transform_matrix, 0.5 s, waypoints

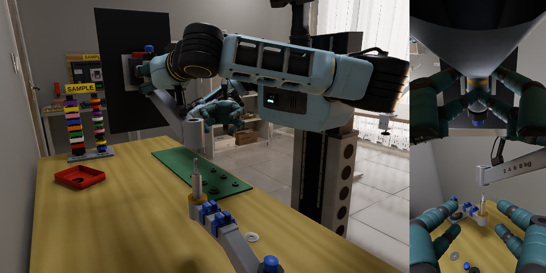R 440 105 1026, 67 74 -7, 74 -67 -1, 48, tips 19 -32 131, 19 32 131, -19 32 131, -19 -32 131. L 578 55 1132, 2 -96 -27, 100 1 3, 25, tips 20 20 129, 19 -21 131, -19 -5 124, -19 5 124. Base. Camera 794 665 1180, -47 -84 -27, -87 49 -4
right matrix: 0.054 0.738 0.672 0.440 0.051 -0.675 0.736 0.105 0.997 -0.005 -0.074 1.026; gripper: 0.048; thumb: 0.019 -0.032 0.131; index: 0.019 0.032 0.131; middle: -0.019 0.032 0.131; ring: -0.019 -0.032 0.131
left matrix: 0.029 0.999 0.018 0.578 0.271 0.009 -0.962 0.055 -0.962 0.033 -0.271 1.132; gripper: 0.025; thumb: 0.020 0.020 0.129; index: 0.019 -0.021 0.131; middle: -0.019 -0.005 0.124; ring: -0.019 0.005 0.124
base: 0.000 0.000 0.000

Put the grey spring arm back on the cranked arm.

right matrix: 0.053 0.738 0.672 0.439 0.052 -0.674 0.737 0.106 0.997 -0.004 -0.074 1.027; gripper: 0.049; thumb: 0.019 -0.033 0.131
left matrix: 0.026 1.000 0.002 0.575 0.246 -0.005 -0.969 0.050 -0.969 0.026 -0.246 1.127; gripper: 0.010; thumb: 0.019 -0.008 0.115; index: 0.019 0.021 0.103; middle: -0.019 0.018 0.108; ring: -0.019 -0.019 0.107
